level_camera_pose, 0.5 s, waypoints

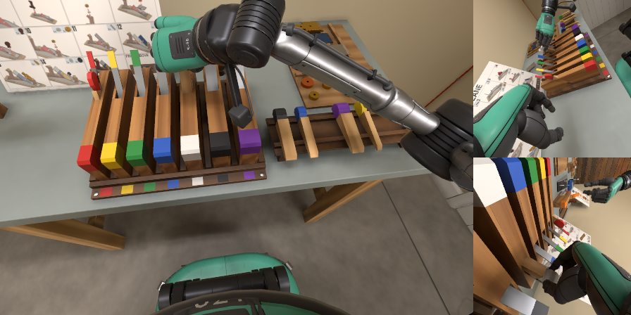R -97 273 363, -10 64 76, -99 0 -13, 6, tips 15 32 124, 15 61 125, 6 45 63, -10 43 56, -22 42 51. L -446 225 243, 0 100 1, -89 0 -46, 18, tips 15 -24 125, 15 -70 126, 7 -43 74, -10 -40 66, -21 -39 60. Base. Camera 1195, 3 88 48, 100 -3 0
R476568341490564576401500487006t500500500i500500500m500500500r500500500l500500500 L389556311500600501411500454018t500500500i500500500m500500500r500500500l500500500 B500500500

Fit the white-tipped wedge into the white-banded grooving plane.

R477574336490564577401500487000t503526489i505474489m500499500l501499500 Lm500499500r500499499
